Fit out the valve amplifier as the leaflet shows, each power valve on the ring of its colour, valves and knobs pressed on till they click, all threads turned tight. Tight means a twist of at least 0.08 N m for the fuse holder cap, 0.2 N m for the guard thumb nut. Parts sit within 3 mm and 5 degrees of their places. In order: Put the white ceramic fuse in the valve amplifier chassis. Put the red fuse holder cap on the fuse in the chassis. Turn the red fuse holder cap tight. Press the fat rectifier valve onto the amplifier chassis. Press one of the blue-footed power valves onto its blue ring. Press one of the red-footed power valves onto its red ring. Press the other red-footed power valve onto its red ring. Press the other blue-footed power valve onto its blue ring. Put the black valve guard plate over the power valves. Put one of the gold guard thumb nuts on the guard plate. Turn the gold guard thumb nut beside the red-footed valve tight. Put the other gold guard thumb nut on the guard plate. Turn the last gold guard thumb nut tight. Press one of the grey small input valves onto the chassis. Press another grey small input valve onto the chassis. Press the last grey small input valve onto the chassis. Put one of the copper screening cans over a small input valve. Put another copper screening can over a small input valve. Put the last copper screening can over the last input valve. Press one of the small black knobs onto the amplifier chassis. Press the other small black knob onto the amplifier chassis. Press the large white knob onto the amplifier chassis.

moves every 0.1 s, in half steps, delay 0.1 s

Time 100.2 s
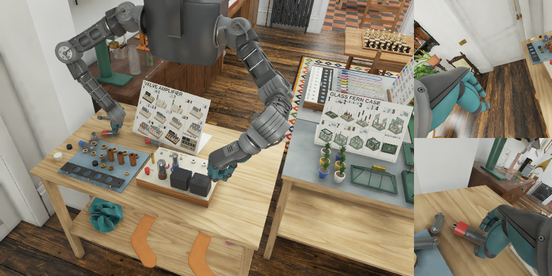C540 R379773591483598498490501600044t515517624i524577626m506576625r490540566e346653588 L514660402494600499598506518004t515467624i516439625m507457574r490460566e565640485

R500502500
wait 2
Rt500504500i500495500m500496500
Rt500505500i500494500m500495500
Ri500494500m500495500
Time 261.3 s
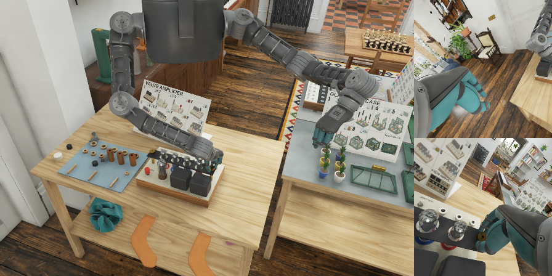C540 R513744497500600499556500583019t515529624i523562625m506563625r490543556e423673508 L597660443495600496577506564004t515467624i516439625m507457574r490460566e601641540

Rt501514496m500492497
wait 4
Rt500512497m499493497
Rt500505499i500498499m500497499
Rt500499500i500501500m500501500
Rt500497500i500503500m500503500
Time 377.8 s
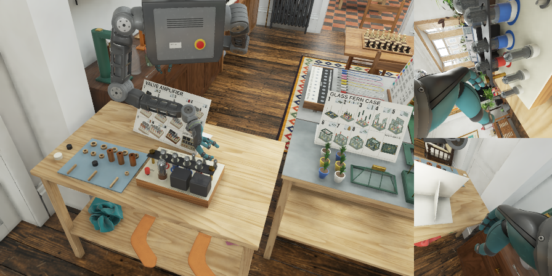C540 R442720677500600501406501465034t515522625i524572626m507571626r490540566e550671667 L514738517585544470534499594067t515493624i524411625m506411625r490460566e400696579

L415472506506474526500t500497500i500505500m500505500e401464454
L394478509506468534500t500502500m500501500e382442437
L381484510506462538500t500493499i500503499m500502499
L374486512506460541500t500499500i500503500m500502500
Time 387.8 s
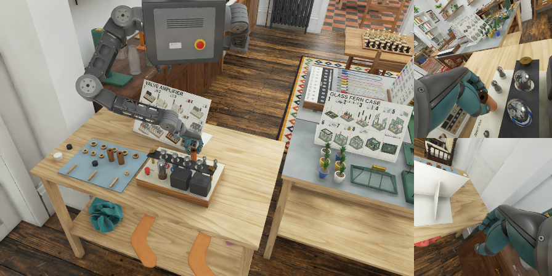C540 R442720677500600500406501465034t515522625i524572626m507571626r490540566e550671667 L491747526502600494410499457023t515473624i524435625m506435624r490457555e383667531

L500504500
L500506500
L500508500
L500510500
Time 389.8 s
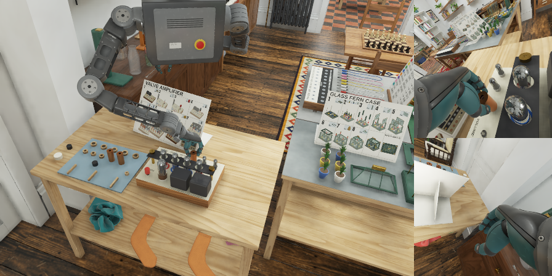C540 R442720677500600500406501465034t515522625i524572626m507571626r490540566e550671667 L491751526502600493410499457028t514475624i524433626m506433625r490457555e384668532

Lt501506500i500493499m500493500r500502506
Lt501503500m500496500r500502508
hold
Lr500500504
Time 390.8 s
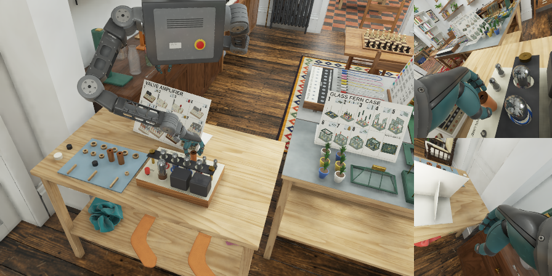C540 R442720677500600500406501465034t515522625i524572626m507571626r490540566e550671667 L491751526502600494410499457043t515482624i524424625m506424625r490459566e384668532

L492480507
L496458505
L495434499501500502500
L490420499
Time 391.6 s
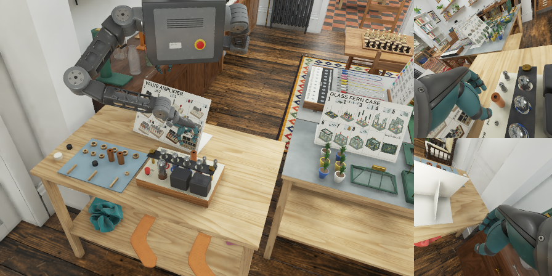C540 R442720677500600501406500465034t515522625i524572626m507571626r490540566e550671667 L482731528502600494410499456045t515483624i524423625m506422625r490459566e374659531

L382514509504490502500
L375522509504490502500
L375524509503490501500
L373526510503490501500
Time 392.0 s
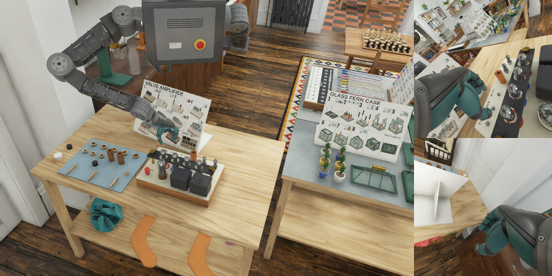C540 R442720677500600501406500465034t515522625i524572626m507571626r490540566e550671667 L457734529501600496413499450045t515483624i524423625m506422625r490459566e357649539

L373526510504490502500
L372526508502490503500
L372524508501488502500
L373526510503488501500
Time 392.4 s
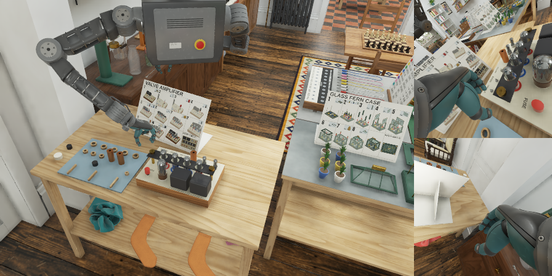C540 R442720677500600501406501465034t515522625i524572626m507571626r490540566e550671667 L431739531500600497417499444045t515483624i524423625m506422625r490459566e344639551

L381528507503490501500
L390534507504490502500
L411538506
L435540504501494502500
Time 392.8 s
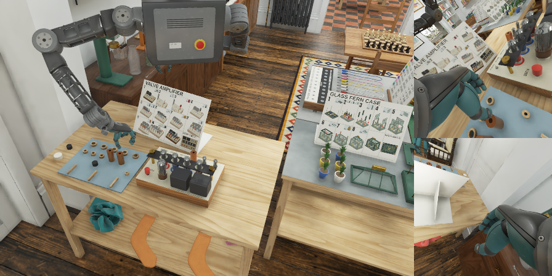C540 R442720677500600501406501465034t515522625i524572626m507571626r490540566e550671667 L406745533500600500422500438046t515483624i524423625m506422625r490459566e339632560

L462536502
L484528500
L496518500
hold
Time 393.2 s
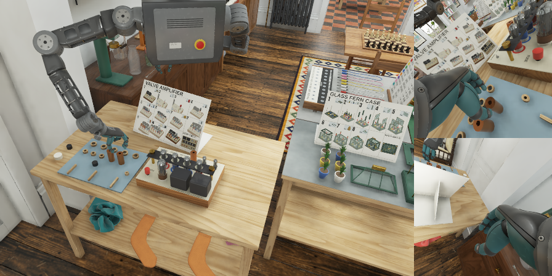C540 R442720677500600500406501465034t515522625i524572626m507571626r490540566e550671667 L399752534500600500423500436046t515483624i524423625m506422625r490459566e339634560

hold
hold
L500506500
L500512500
L501522502
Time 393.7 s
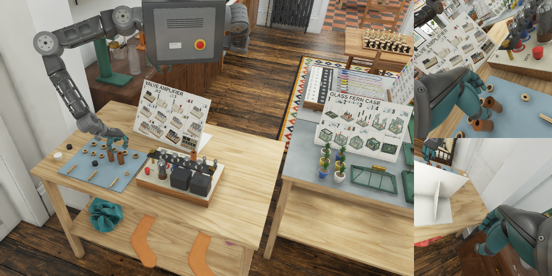C540 R442720677500600500406501465034t515522625i524572626m507571626r490540566e550671667 L399753534499600500423499436046t515483624i524423625m506422625r490459566e340634559

L501530502498500501500
L501536502
L501534502
L500526500
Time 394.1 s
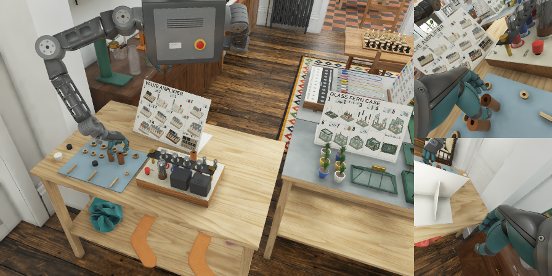C540 R442720677500600500406501465034t515522625i524572626m507571626r490540566e550671667 L399759534499600499423499436046t515483624i524423625m506422625r490459566e342638557

L500516500
L498508501
hold
hold
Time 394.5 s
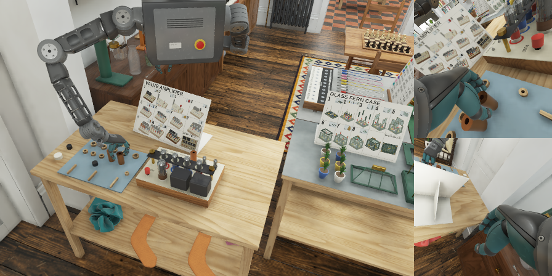C540 R442720677500600500406501465034t515522625i524572626m507571626r490540566e550671667 L399763534499600499423499436046t515483624i524423625m506422625r490459566e343641556

hold
Lt500494500i500504500m500504500
hold
Lt500495500i500504500m500504500
Lt500496500i500504500m500504500
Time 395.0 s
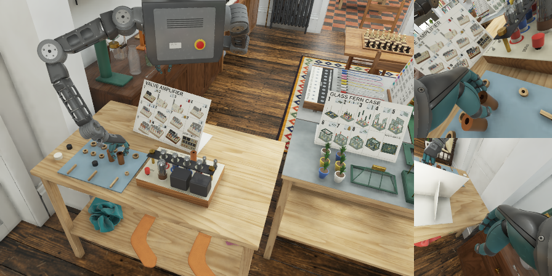C540 R442720677500600500406501465034t515522625i524572626m507571626r490540566e550671667 L399763534499600499423499436037t515478624i524427625m506426625r490459566e343641556

Lt500496500i500504500m500504500
Lt500496500i500504500m500504500
Lt500496500i500504500m500504500
Lt500495500i500504500m500504500
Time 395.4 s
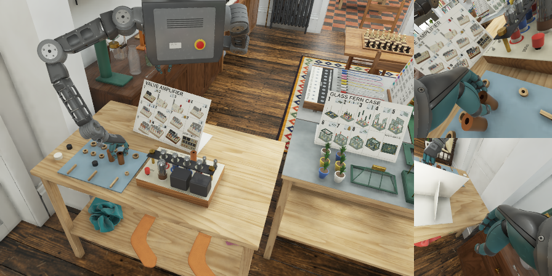C540 R442720677500600500406501465034t515522625i524572626m507571626r490540566e550671667 L399763534499600499423499436028t515474625i524431625m506431625r490459566e343641556

Lt500501500i500499500m500504500
Lt501494498i499502499m500502499
Lt502482495i498507498m500506497r500500498
Lt502478493i499509498m500508497r500500497
Lt501480494i499510498r500500497
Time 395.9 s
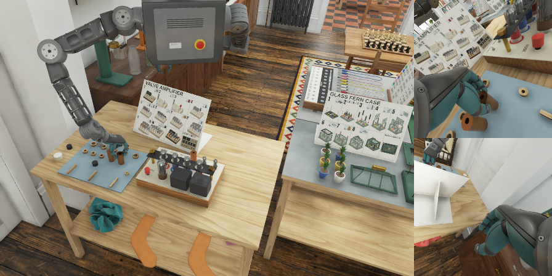C540 R442720677500600500406501465034t515522625i524572626m507571626r490540566e550671667 L399763534499600499423499436025t515473624i524432625m506433625r490459565e343641556

Lt501482494r500500497
Lt501482495m500509497r500500497
Lr500500497
hold
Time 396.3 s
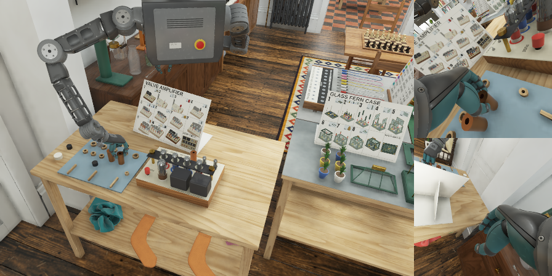C540 R442720677500600500406501465034t515522625i524572626m507571626r490540566e550671667 L399763534499600499423499436024t515471624i524432625m506433625r490459561e343641556

L500496500r500499497
L500490500
L500474500
L500456500r500499498
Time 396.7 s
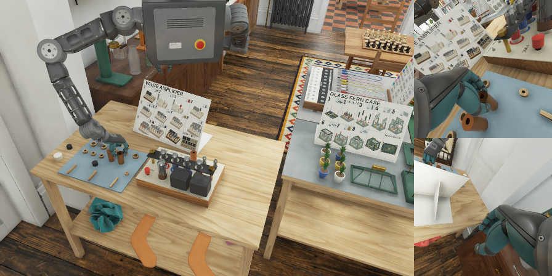C540 R442720677500600500406501465034t515522625i524572626m507571626r490540566e550671667 L399762534499600499423499436024t515472624i524432625m506433625r490458558e342640556

L500434500
L500414500
L504400500
L511392498t502479493i498511497m499510496r500499500
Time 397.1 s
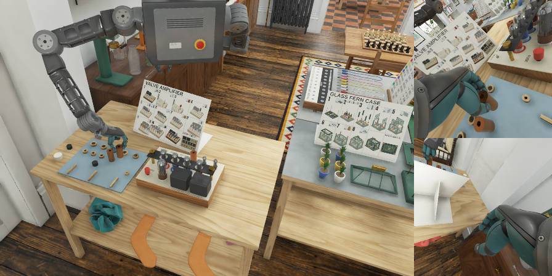C540 R442720677500600500406501465034t515522625i524572626m507571626r490540566e550671667 L399749534499600499423498436024t515472624i524432625m506433625r490458556e339631561

L528402497t502476492i498513496m499511496
L551424496t502474490i498514495m500512495
L577450492502498499500
L602474488t501481494i499510497m500508497
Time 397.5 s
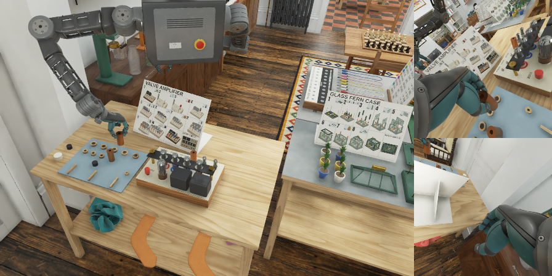C540 R441720677500600501406500465034t515522625i524572626m507571626r490540566e550671667 L405729534499600499423498437023t515471624i523433625m506434625r490457556e336622567

L617492486t501482495i499510498
L626500486
L628502485499500498500
L628502485
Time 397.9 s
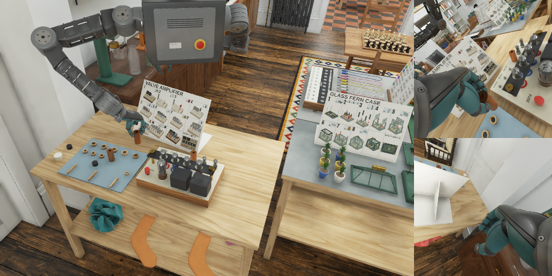C540 R442720677500600500406501465034t515522625i524572626m507571626r490540566e550671667 L428726531499600499423499436024t515472624i524433625m506433625r490457556e341632555

L628502485t502479493i498511497m500509497
L626502486t503476491i498512496m500510496e576568432
L627502487t503473490i498514496m500512495e583574444
L627502487499500498500t502477492i499512496m499510496e591570449
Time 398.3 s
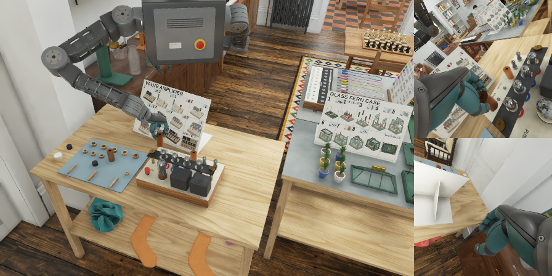C540 R442720677500600500406501465034t515522625i524572626m507571626r490540566e550671667 L455726528499600499423499436023t515471624i524433625m506433625r490457556e355646540

L629502486t502476491i499513496m499511495e599558448
L628502485t503474491i498514496m499512496
L622504486
L611512488499500498500m500512496
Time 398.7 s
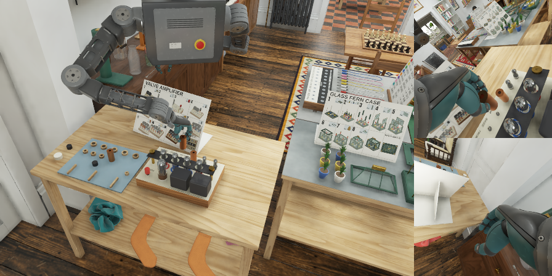C540 R442720677500600500406501465034t515522625i524572626m507571626r490540566e550671667 L482727525500600499423499436023t515471624i524433625m505434625r490457556e376659529

L592520490
L568526493
L542528496
L520526498
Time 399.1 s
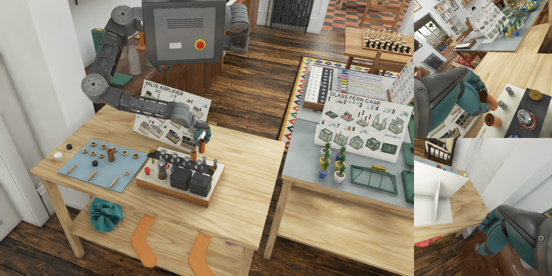C540 R442720677500600500406501465034t515522625i524572626m507571626r490540566e550671667 L502731522500600499423499436023t515471624i524432625m505433625r490457556e394664523

L506520499t502482494i499511497m500508497
Lt501483495i499510497
hold
hold
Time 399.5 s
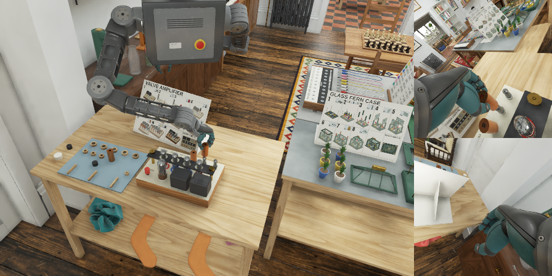C540 R442720677500600500406501465034t515522625i524572626m507571626r490540566e550671667 L504735522500600499423499436023t515471624i524432625m505433625r490457556e398666524

L498504497499500498500
L497508495
L497520495
L499530494
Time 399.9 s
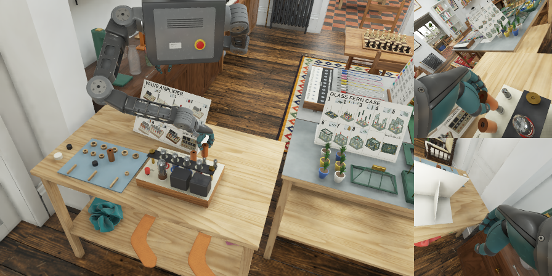C540 R442720677500600500406501465034t515522625i524572626m507571626r490540566e550671667 L504736522501600498423500436024t514472624i524433625m505434625r490457556e397666524

L499540498499500498500
L499542498
L497536499
L499524498
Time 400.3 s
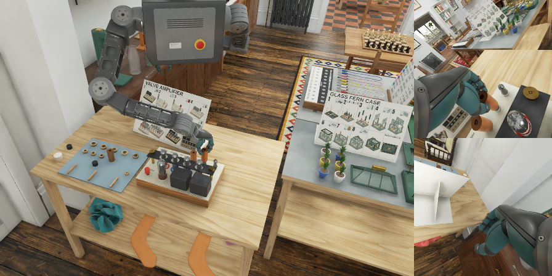C540 R442720677500600500406501465034t515522625i524572626m507571626r490540566e550671667 L504743521502600498424500436024t514472624i524433625m505434625r490457556e398668526

L501512502
Lt503482495
hold
hold
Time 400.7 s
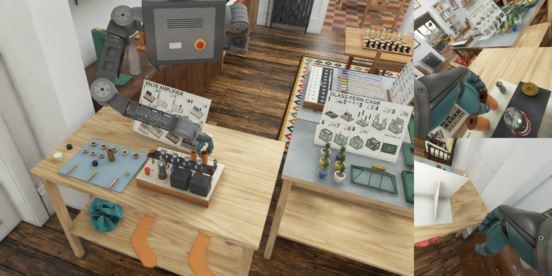C540 R442720677500600500406501465034t515522625i524572626m507571626r490540566e550671667 L504746521502600498424500436024t514472624i524433625m505434625r490457556e399670527

L499502498501500502500
L499504498
L502506499503500501500
L501506502
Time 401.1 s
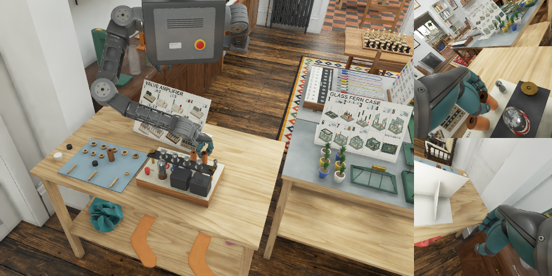C540 R442720677500600500406501465034t515522625i524572626m507571626r490540566e550671667 L504747521501600498423500436024t515472624i524433625m506434625r490457556e400670527

L500506500
L499504498
L500504500
L500504500
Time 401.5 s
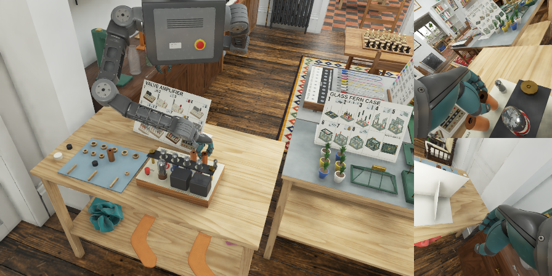C540 R442720677500600500406501465034t515522625i524572626m507571626r490540566e550671667 L504748521501600499423500436024t515472624i524433625m506434625r490457556e400670527

L500506500
L500508500
L500510500
L500510500t501481494
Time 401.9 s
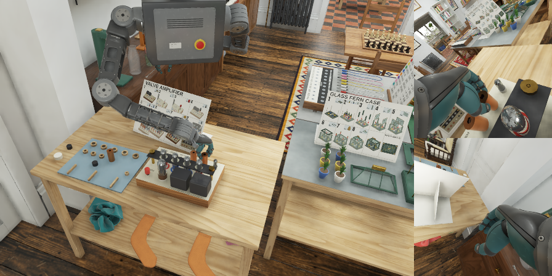C540 R442720677500600500406501465034t515522625i524572626m507571626r490540566e550671667 L504749521501600499424500436024t515472624i524433625m506434625r490457556e401671527

L500510500
L500510500
L500508500
L500500500t502479493i498511497m500509496
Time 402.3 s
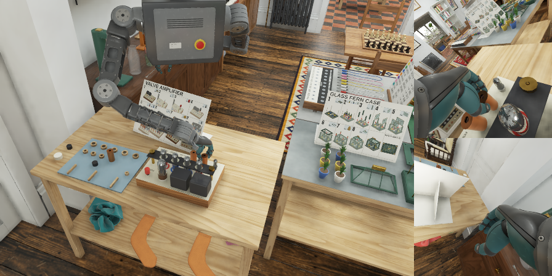C540 R442720677500600500406501465034t515522625i524572626m507571626r490540566e550671667 L504751521501600499423500436024t514472624i524433625m505434625r490457556e401671528

Lt503478493i498512497
hold
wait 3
Lt502481494i498510497m500508497
Lt501492498i499504499m500503499
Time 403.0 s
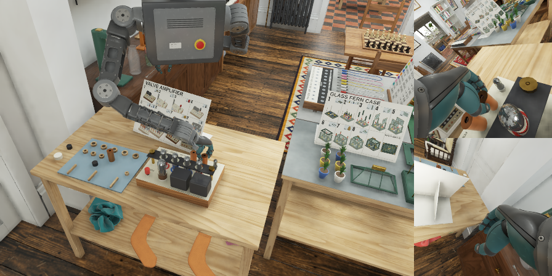C540 R442720677500600500406501465034t515522625i524572626m507571626r490540566e550671667 L504751521501600499423500436023t514472624i524433625m506434624r490457556e401671528

Lt500501500i500499500m500499500
Lt500503500i500497500m500497500
Lt500504500i500496500m500496500
Lt500508500i500493500m500493500r500502504
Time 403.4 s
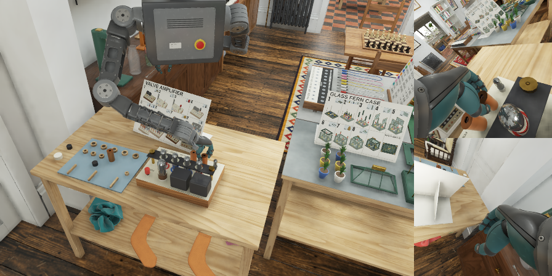C540 R442720677500600500406501465034t515522625i524572626m507571626r490540566e550671667 L504751521501600499423500436029t514475624i524430625m506431625r490457556e401671528

Lt501506500i500496500m500496500r500501505
Lr500501505
Lr500501505
Lr500501504
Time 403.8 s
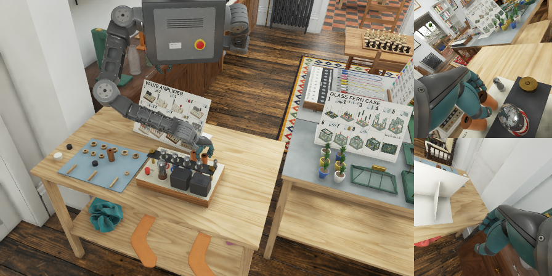C540 R442720677500600500406501465034t515522625i524572626m507571626r490540566e550671667 L504751521501600499423500436040t515481624i524425625m506426625r490458561e401671528

Lr500501504
Lm501499500
hold
Lt500503500i500497500m500497500
L495500503498500501500
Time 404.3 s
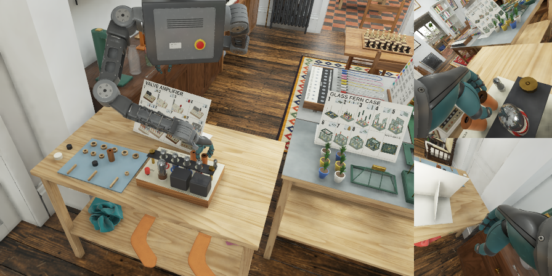C540 R442720677500600500406501465034t515522625i524572626m507571626r490540566e550671667 L504751521501600499423500436040t515481624i524425625m506426625r490460566e401671528

L491498508498500504500
L492478507
L497452502
L499422498
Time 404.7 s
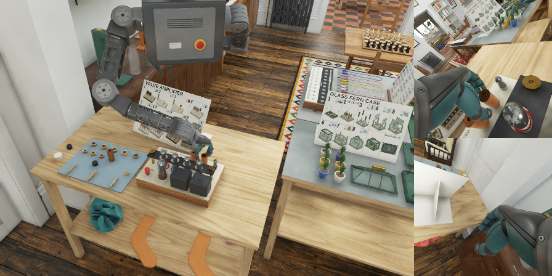C540 R442720677500600501406501465034t515522625i524572626m507571626r490540566e550671667 L503750522500600498424498436046t515484624i524423625m506423625r490460566e400670527

L500400500
L495392503e472470484
L484398505500498500500e467484499
L458426508500494500500e453486507
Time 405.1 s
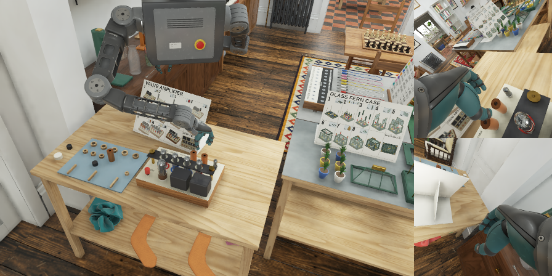C540 R442720677500600500406500465034t515522625i524572626m507571626r490540566e550671667 L502730522500600498423498436046t515484624i524423625m506423625r490460566e395664523

L434458511501492502500e437480512
L407494511501488502500e420480522
L388520515503486501500
L376536518503484501500
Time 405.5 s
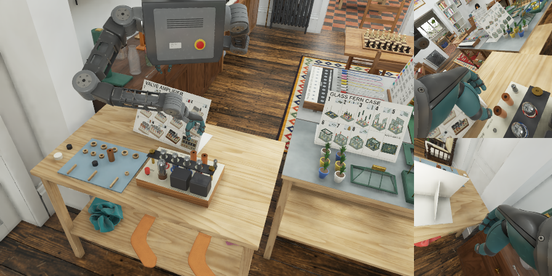C540 R442720677500600500406501465034t515522625i524572626m507571626r490540566e550671667 L490720524500600497427498432046t515484624i524423625m506423625r490460566e382660526

L373538517501484502500
L373540517501484502500
L372540515500484500500
L373540517500482500500
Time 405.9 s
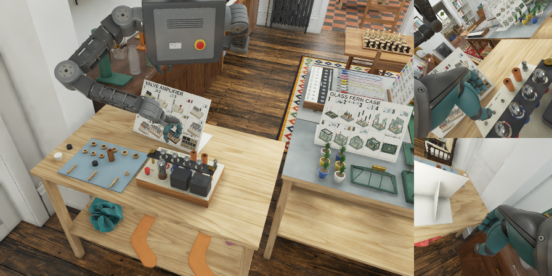C540 R442720677500600501406501465034t515522625i524572626m507571626r490540566e550671667 L463728527499600498435498424046t515484624i524423625m506423625r490460566e363654536

L373540517501482502500
L375540516501484502500
L374540514501484502500
L372540515501484502500
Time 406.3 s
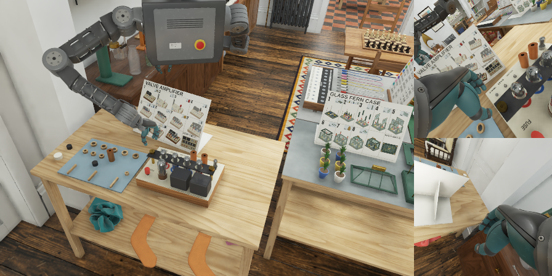C540 R442720677500600501406501465034t515522625i524572626m507571626r490540566e550671667 L437736531500600498445498416046t515484624i524423625m506423625r490460566e350646547

L373540517501484502500
L373540517501484502500
L375540516501484502500
L385536514500484500500
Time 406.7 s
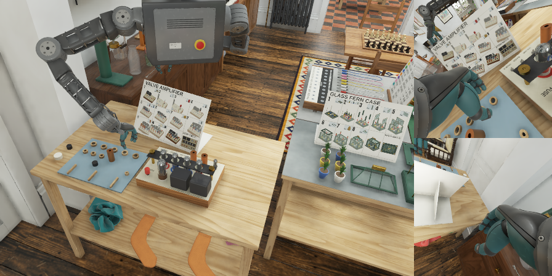C540 R442720677500600501406501465034t515522625i524572626m507571626r490540566e550671667 L410744535499600499455498410046t515484624i524423625m506423625r490460566e342639555

L400530512500486500500
L424522510499490503500
L450516506499494503500
L476508503
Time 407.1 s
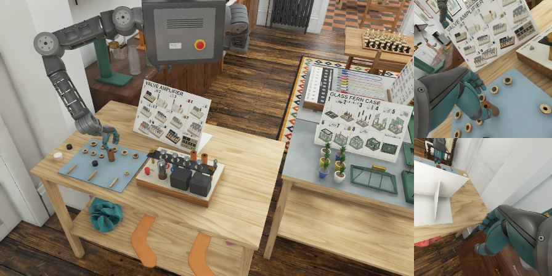C540 R442720677500600500406501465034t515522625i524572626m507571626r490540566e550671667 L389751537499600499464498407046t515484624i524423625m506423625r490460566e340635559

hold
L500500500
hold
Re498490497
L501504502
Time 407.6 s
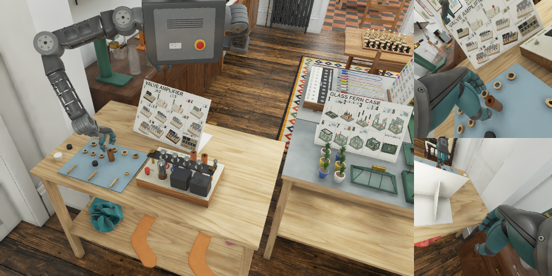C540 R442720677500600500406501465034t515522625i524572626m507571626r490540566e550671667 L385752538498600499465498406046t515484624i524423625m506423625r490460566e340635560

L501512502
L501524506502500499500
L503530505
L502536503
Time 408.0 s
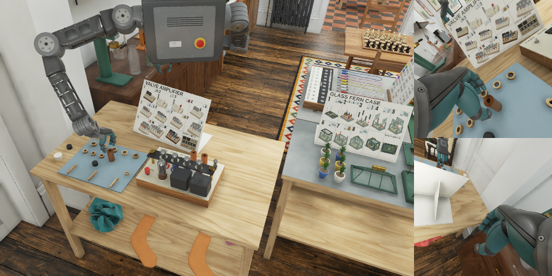C540 R442720677500600500406501465034t515522625i524572626m507571626r490540566e550670667 L386754538499600499465499406046t515484624i524423625m506423625r490460566e341636559

L501536502
L500528500
L500520500
L500510500
